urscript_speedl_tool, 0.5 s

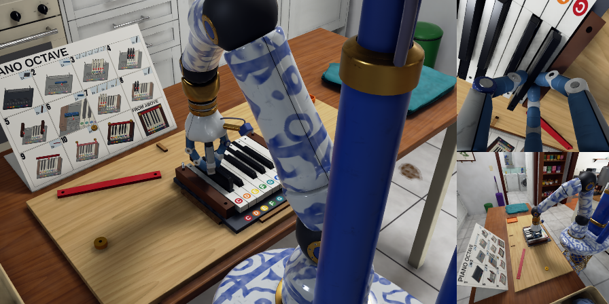R -54 673 867, 4 100 2, -77 4 -64, 9, tips 0 -16 147, 10 6 145, -8 6 145. Base. Camera 765, -1 59 81, 100 2 0

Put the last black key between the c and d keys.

speedl(in_tool([0.000, 0.000, 0.014, 0.03, 0.03, 0.03]), a=5)
rq_move(255)
set_thumb([0.000, 0.000, 0.000])
set_index([0.000, 0.000, 0.000])
set_middle([0.000, 0.000, 0.000])
set_base([0.000, 0.000, 0.000])
